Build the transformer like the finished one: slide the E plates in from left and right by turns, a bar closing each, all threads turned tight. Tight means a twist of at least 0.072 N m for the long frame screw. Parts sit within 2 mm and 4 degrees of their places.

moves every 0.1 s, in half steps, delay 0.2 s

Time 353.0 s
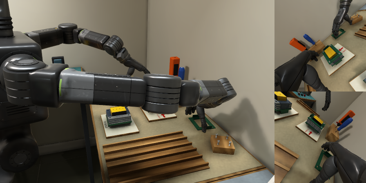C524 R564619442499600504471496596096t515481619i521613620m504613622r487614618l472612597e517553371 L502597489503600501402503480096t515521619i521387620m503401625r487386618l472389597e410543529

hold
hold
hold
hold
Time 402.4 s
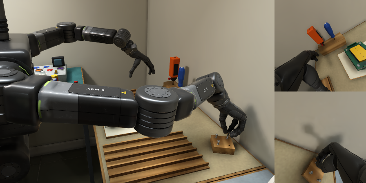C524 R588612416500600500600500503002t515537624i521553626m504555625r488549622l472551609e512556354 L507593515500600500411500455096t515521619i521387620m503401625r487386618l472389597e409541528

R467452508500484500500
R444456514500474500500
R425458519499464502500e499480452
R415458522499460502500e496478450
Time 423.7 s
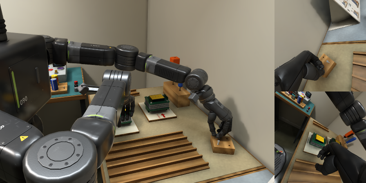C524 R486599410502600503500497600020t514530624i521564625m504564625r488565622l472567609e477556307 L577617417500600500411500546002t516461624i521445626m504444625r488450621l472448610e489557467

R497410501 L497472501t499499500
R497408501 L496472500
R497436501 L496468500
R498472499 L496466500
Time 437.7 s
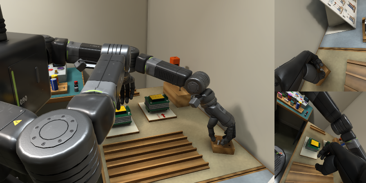C524 R486581410502600503500497600020t514530624i521564625m504564625r488565622l472567609e477547308 L576616407500600500411500546017t515469624i521437626m504437626r488437621l472435609e490557461

L498498499
hold
Lt500496501i500506500m500506500r500504500l500505500
hold
Lt500495500i500506500m500506500r500504500l500505500
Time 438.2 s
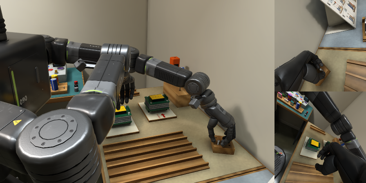C524 R486581409502600503500497600020t514530624i521564625m504564625r488565622l472567609e477547308 L576617407500600500411500546017t515469624i521437626m504437626r488437621l472435609e490557461

Lt500494500i500506500m500506500r500505500l501505500
Lt500494500i500506500m500506500l500505500
Lt500495500i500506500r500505500l500505500
Lt500498499i500502499m501501499r500508500l500507500
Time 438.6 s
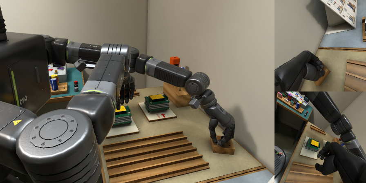C524 R486581409502600503500497600020t514530624i521564625m504564625r488565622l472567609e477547308 L576617407500600500411500546003t515463625i521445626m503445626r487443621l472442609e490557461

R501496498 Li500500499r500508500
R509488489500508500500 Li500498500
R520478479500518500500 Li500496500
R535464467500528500500
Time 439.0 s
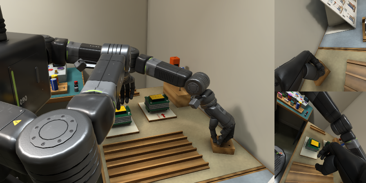C524 R486581409502600503500497600020t514530624i521564625m504564625r488565622l472567609e477547308 L576617407500600500411500546000t515463625i521451625m504446626r487451622l472449609e490557461

R543454458500534500500e482464468
R551450452500538500500
R551450452500538500500 L497496501
R551450452499538502500 L497490501
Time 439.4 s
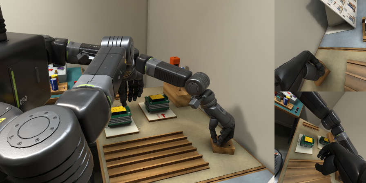C524 R494574403502600503519497598020t514530624i521564625m504564625r488565622l472567609e475542303 L576617407500600500411500546000t515463625i521450625m504446626r487452621l472450609e490557461

R551448452499538502500 L497482501
R551450452498538499500 L497474501
R550448454498538499500 L496470500e502480504
R549448453500538500500 L497468501
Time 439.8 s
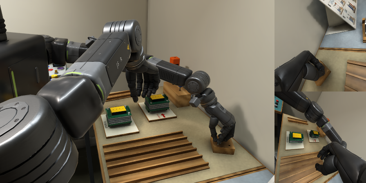C524 R504565393502600502544497590020t514530624i521564625m504564625r488565622l472567609e471536298 L576615407500600500411500546000t515463625i521450625m504446626r487452621l472450609e490557461

R550450454500538500500 L496466500501502498500
R550450454500538500500 L488460497500504500500
R550450454497538501500e488462500 L475454494500510500500
R550448454497540501500 L449456487500520500500
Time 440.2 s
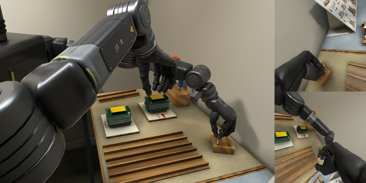C524 R514555383502600501566498575020t514530624i521564625m504564625r488565622l472567609e469531295 L575609406500600500411500547000t515463625i521450625m504446626r487452621l472450609e490553462

R549450455498538499500 L422462477500530500500
R544454459500534500500 L404462473500538500500e487480558
R537462464500530500500 L400464471500540500500e487480551
R523474479 L397462468499542502500e487484544
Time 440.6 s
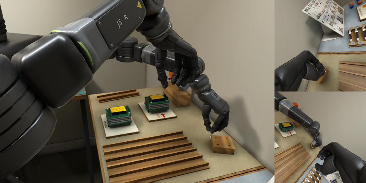C524 R525545374502600500583498556020t514530624i521564625m504564625r488565622l472567609e467524296 L565601403500600500419500559000t515463625i521450625m504445626r487452621l472450609e489549470

R508490491498508499500 L397464468499542502500e488490535
L397462468499542502500e489490529
R497498501 L400464468500542500500e492488521
L407468472500538500500
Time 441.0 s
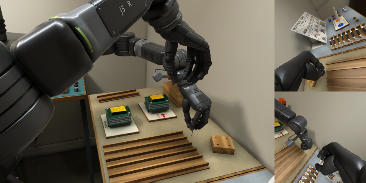C524 R529541370501600500589499546020t514530624i521564625m504564625r488565622l472567609e466521297 L545594397501600500439500579000t515463625i521450625m504445626r487452621l472450609e486545480

L421470476500532500500
L450482485501520503500
hold
hold
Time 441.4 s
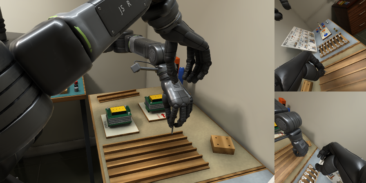C524 R529542370502600500589499546020t514530624i521564625m504564625r488565622l472567609e466520297 L529589392501600500459500591000t515463625i521450625m504446626r487452621l472450609e485543484

hold
hold
hold
hold
R496496502
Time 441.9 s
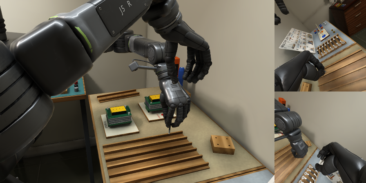C524 R529542370502600500589499546020t514530624i521564625m504564625r488565622l472567609e466520297 L528588391500600500461499592000t515463625i521450625m504445626r487452621l472450609e485543484

hold
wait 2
B500501501
B499506509
R498498503 B496516525
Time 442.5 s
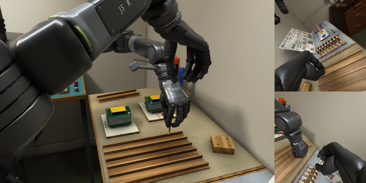C524 R529541370502600500589499546020t514530624i521564625m504564625r488565622l472567609e466520297 L528588391500600500461499592000t515463625i521450625m504445626r487452621l472450609e485543484

L499496506498500499500 B493528542
L496496514 B491537556
B490543565
B488546569
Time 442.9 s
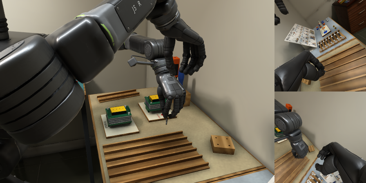C524 R529542389502600501584498554020t514530624i521564625m504564625r488565622l472567609e472520308 L526588410500600501453499588000t515463625i521450625m504445626r487452621l472450609e477543496

B488544566
B490538558
B493530548
B495520531
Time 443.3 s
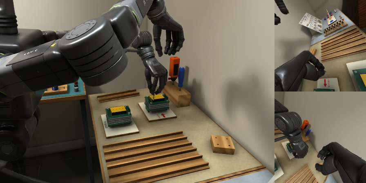C524 R523541436502600500572499569020t514530624i521564625m504564625r488565622l472567609e483520342 L516588455500600500437500577000t515463625i521450625m504445626r487452621l472450609e453543528

B498509514
hold
hold
hold
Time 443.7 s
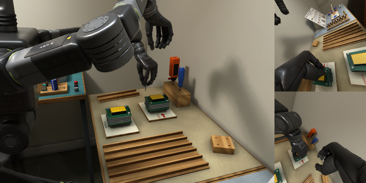C524 R519541453502600500567499575020t514530624i521564625m504564625r488565622l472567609e487520361 L510588472500600500431501572000t515463625i521450625m504445626r487452621l472450609e438543542

hold
hold
hold
hold
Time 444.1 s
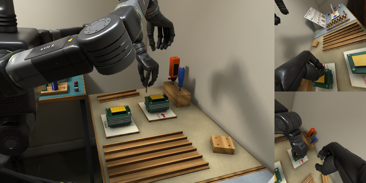C524 R519542451502600500567499574020t514530624i521564625m504564625r488565622l472567609e487520360 L511588470500600500431500572000t515463625i521450625m504445626r487452621l472450609e438543542

hold
L481490486500508500500
L460480470500518500500
L437474453500530500500
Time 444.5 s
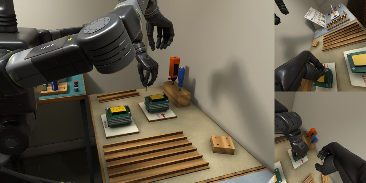C524 R519541451502600500567499574020t514530624i521564625m504564625r488565622l472567609e487520360 L511588470500600500431500572000t515463625i521450625m504445626r487452621l472450609e438543542

L425474443500536500500
L419482437500540500500e506496494
L419490437500540500500e507496493
L419502437500540500500
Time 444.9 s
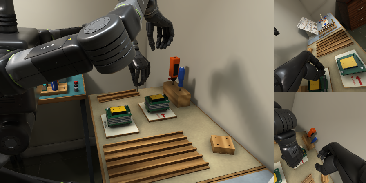C524 R519541451502600500567499574020t514530624i521564625m504564625r488565622l472567609e487520360 L498584461500600500447500585000t515463625i521450625m504445626r487452621l472450609e438543542

L416512438500540500500
L416534438499538502500
L423550442499536502500
L438554452500530500500
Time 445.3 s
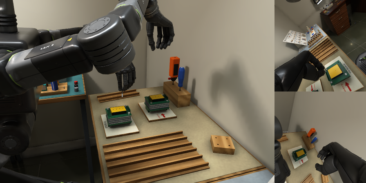C524 R519541451502600500567499574020t514530624i521564625m504564625r488565622l472567609e487520360 L483585449501600500472500596000t515463625i521450625m504445626r487452621l472450609e439543540

L455546467500522500500e511522486
L472528480500512500500
L486514491500506500500
hold
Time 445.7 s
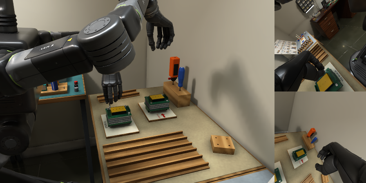C524 R519542451502600500567499574020t514530624i521564625m504564625r488565622l472567609e487520361 L472595440500600500490500600000t515463625i521450625m504445626r487452621l472450609e443549536

hold
hold
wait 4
L502502497497504498500
L507508493495506497500
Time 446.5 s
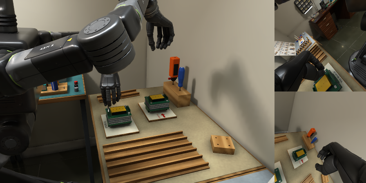C524 R519541451502600500567499574020t514530624i521564625m504564625r488565622l472567609e487520361 L471597440500600500492500600000t515463625i521450625m504445626r487452621l472450609e443550536

L507518493
L503520495499502497500
L500516500
hold
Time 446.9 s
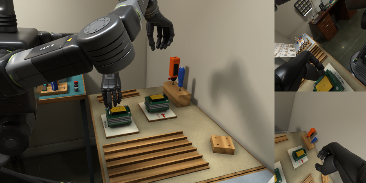C524 R519541451502600500567499574020t514530624i521564625m504564625r488565622l472567609e487520361 L472599438501600498495502600000t515463625i521450625m504445626r487452621l472450609e443552535

L497502501
hold
hold
hold
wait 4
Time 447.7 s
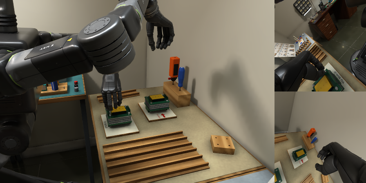C524 R519541451502600500567499574020t514530624i521564625m504564625r488565622l472567609e487520360 L472601438502600498495502600000t515463625i521450625m504445626r487452621l472450609e443553535

hold
L499498502499500502500
L497500501
L498506499
L498512499
L498514499
L497512501
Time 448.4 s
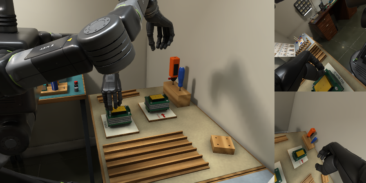C524 R519541451502600500567499574020t514530624i521564625m504564625r488565622l472567609e487520360 L472601438501600498495502600000t515463625i521450625m504445626r487452621l472450609e443554535

L497508501
hold
hold
hold
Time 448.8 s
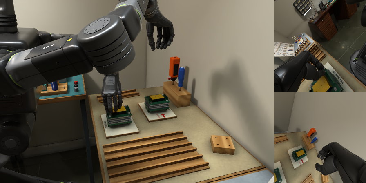C524 R519541451502600500567499574020t514530624i521564625m504564625r488565622l472567609e487520360 L472604438501600498495502600000t515463625i521450625m504445626r487452621l472450609e443556535

hold
L497504501
L497510501
L497514501
L499512502
hold
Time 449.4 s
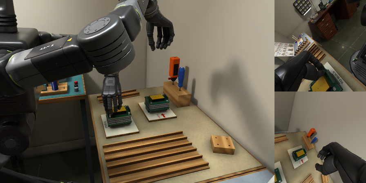C524 R519541451502600500567499574020t514530624i521564625m504564625r488565622l472567609e487520360 L472605438501600498495502600000t515463625i521450625m504445626r487452621l472450609e443556535

L499502502501500498500
hold
L498498499
hold
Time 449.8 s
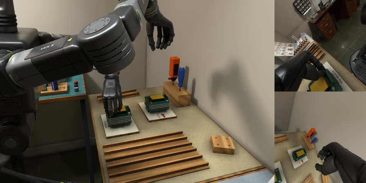C524 R519541451502600500567499574020t514530624i521564625m504564625r488565622l472567609e487520360 L472607438502600498495502600000t515463625i521450625m504445626r487452621l472450609e443557535

hold
L497498501
hold
hold
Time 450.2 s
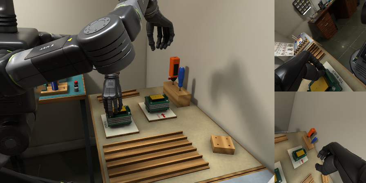C524 R519541451502600500567499574020t514530624i521564625m504564625r488565622l472567609e487520360 L473607438502600498495502600000t515463625i521450625m504445626r487452621l472450609e443557535

L497504501
L497508501
L497508501
hold
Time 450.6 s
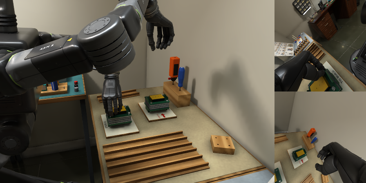C524 R519541451502600500567499574020t514530624i521564625m504564625r488565622l472567609e487520360 L472608438502600498495502600000t515463625i521450625m504445626r487452621l472450609e443557535

hold
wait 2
Lt500499500i500498501m500501500
Lt501500500i500499500m500501500
Lt500501500i500499500m500499500r500499500l500499500
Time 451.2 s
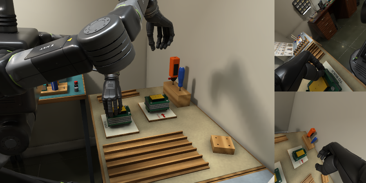C524 R519541451502600500567499574020t514530624i521564625m504564625r488565622l472567609e487520360 L472609438502600498495502600000t515463625i521450625m504445626r487452621l472450609e443558535

Lt500502500i500499500m500498500r500498500l500498500
Lt500503500i500498501m500497500r500497500l500497500
Lt500503500i500497501m500497500r500496500l500496500
Lt500507499i500488500m500492499r500489500l500491500
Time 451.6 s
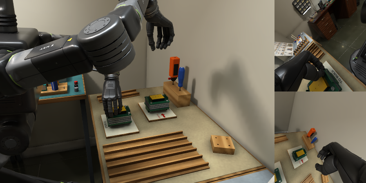C524 R519541451502600500567499574020t514530624i521564625m504564625r488565622l472567609e487520360 L472609438502600498495502600003t515465625i521449626m504444626r488452621l472449609e443558535

Li500488500r500485501l500488500
Lt500503500i500489500r500488500
Li500496499r500494500l500493500
hold
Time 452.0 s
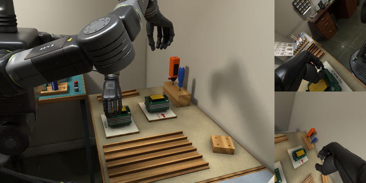C524 R519541451502600500567499574020t514530624i521564625m504564625r488565622l472567609e487520360 L472609438502600498495502600017t515471624i521440626m504437625r487441622l472440609e443558535

hold
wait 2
L497496501
L497492501
L499488502502500501500
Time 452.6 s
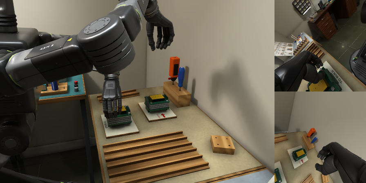C524 R519541451502600500567499574020t514530624i521564625m504564625r488565622l472567609e487520361 L472609438502600498495502600021t515471625i521436625m504436625r487435622l472433609e443558535

L499488502
L499490502502500504500
L497490501
hold
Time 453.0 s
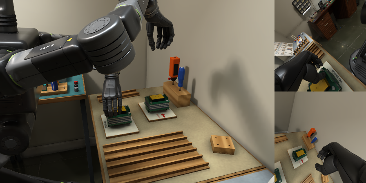C524 R519541451502600500567499574020t514530624i521564625m504564625r488565622l472567609e487520361 L472607438501600499495501600021t515471625i521436625m504436625r487435622l472433609e443557534

hold
hold
Lt500495500i500503500m500503500r500503500l500503500
Lt500493500i500505500m500505500r500505500l500505500
Lt500493500i500505500m500505500r500505500
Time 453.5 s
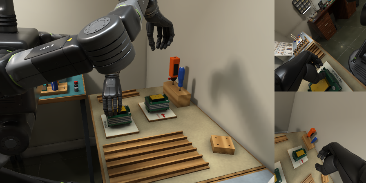C524 R519541451502600500567499574020t514530624i521564625m504564625r488565622l472567609e487520361 L472606438500600500495500600021t515471625i521436625m504436625r487435622l472433609e443557534

Lt500494500i500505500m500505500r500505500l500505500
Lt500494500i500505500m500505500r500505500l500505500
Lt500494500i500506500m500505500r500505500l500505500
Lt500495500i500506500m500505500r500505500l501505500
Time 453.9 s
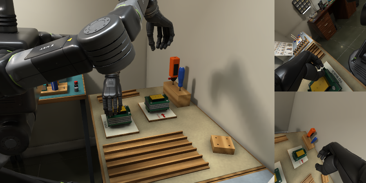C524 R519541451502600500567499574020t514530624i521564625m504564625r488565622l472567609e487520360 L472606438500600500495500600008t515464625i521441626m504441625r487441622l472439609e443557534

Li500505500m500505500r500505500l501505500
L499496502t500497499i500502499m500501500
L499494502t500496499i500502499r500504500l500503500
Lt500497499i500502499m500500499r500501500l500501500
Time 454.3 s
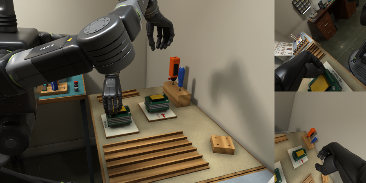C524 R519541451502600500567499574020t514530624i521564625m504564625r488565622l472567609e487520360 L472606438500600500495500600000t515459625i521447626m504446626r487446622l472444609e443557534

Lm500501500
L498498499
L500498500
hold
L498502499
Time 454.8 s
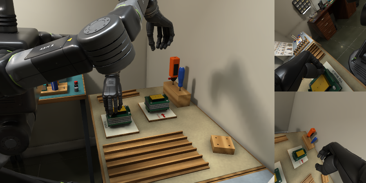C524 R519541451502600500567499574020t514530624i521564625m504564625r488565622l472567609e487520360 L473606439500600500495500600000t514460625i521450625m504448625r487449622l473448609e443556534

L497508501
L497508501
hold
L498500499
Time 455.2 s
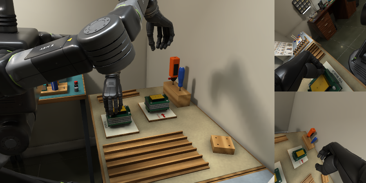C524 R519541451502600500567499574020t514530624i521564625m504564625r488565622l472567609e487520360 L473607438500600500495500600000t514460625i521450625m504448625r487449622l473448609e444557534

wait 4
Lt501497499
hold
L497500501
L497506501501502498500
L499512502
hold
hold
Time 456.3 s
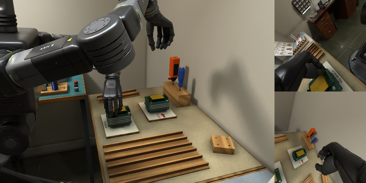C524 R519541451502600500567499574020t514530624i521564625m504564625r488565622l472567609e487520360 L473607438501600500496500600000t514460625i521450625m504449625r487449622l473448609e444557534

Lt501495499
hold
hold
hold
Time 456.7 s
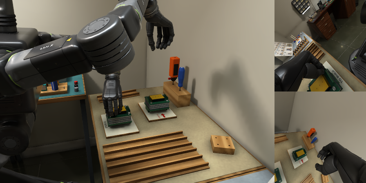C524 R519541451502600500567499574020t514530624i521564625m504564625r488565622l472567609e487520361 L473608438501600500496500600000t514460625i521450625m504450624r487449622l473448609e444558534

L498498503e500490500
L498486503
L498476503
L496470500t501496499
L496468500
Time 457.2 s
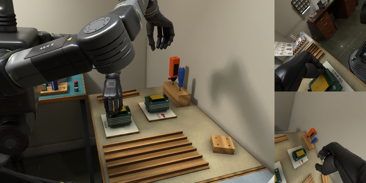C524 R519541451502600500567499574020t514530624i521564625m504564625r488565622l472567609e487520361 L473606439501600500496500600000t514460625i521450625m504449625r487449622l473448609e444556534

L497470501
L499480502
hold
L497498501
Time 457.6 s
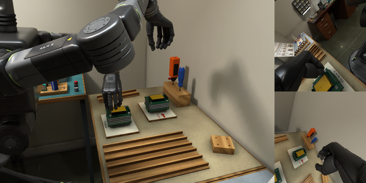C524 R519541451502600500567499574020t514530624i521564625m504564625r488565622l472567609e487520360 L473601439501600500496500600000t514460625i521450625m504449625r487449622l473448609e444553534

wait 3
L498498499500492500500
L498498499500486500500
L497498501500484500500t500497499
L497498501500488500500
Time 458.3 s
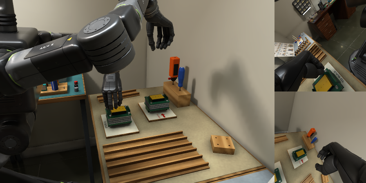C524 R519541451502600500567499574020t514530624i521564625m504564625r488565622l472567609e487520360 L473601439500600500494500600000t514460625i521450625m504449625r487449622l473448609e444553534

L497498501500492500500
hold
hold
hold
